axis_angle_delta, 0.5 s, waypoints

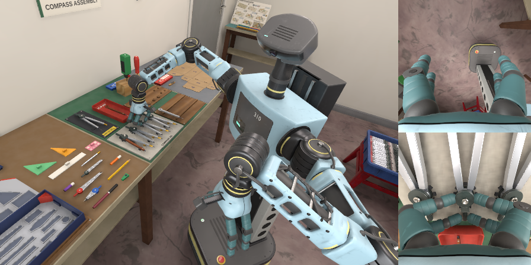R 419 -432 -1, 0 0 -100, 76 65 0, 20, tips 19 -18 109, 19 19 109, -19 12 106, -19 -12 106. L 369 289 224, 1 0 -100, 0 -100 0, 112, tips 19 66 131, 19 -66 131, -19 -66 131, -19 66 131. Base. Camera 597 520 731, -37 -69 -62, -91 39 11

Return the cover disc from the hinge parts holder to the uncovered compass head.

right position: 0.0 0.0 0.0; gripper: 3.0; thumb: 0.0 -0.5 0.0; index: 0.0 0.4 0.0; middle: 0.0 0.7 0.1; ring: 0.0 -0.7 0.1
left position: 0.0 0.0 0.0; rotation: 0.81 -0.58 -0.04 0.1; index: 0.0 0.0 0.0
base: 0.0 0.0 0.0
